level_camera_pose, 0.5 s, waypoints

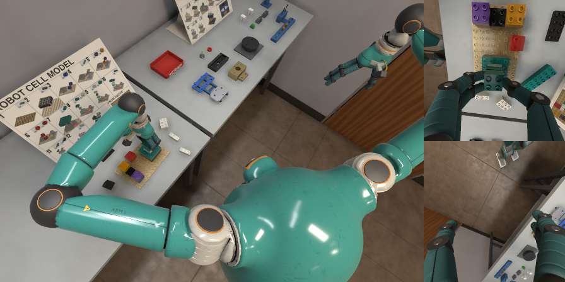R 541 531 511, 0 100 1, -100 0 8, 126, tips 0 -75 146, 12 74 147, -12 74 147. L -155 769 358, 4 100 -1, -85 4 53, 25, tips 0 20 145, 12 -22 146, -12 -22 146. Base. Camera 875, 11 89 44, 99 -12 0
R635633378500600501400500508126t500500500i500500500m500500500 L461692339504600499415504553025t500500500i500500500m500500500 B500500500

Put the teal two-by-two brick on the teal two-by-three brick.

L461693339504600499415504553010t500470485i500527488m500527489
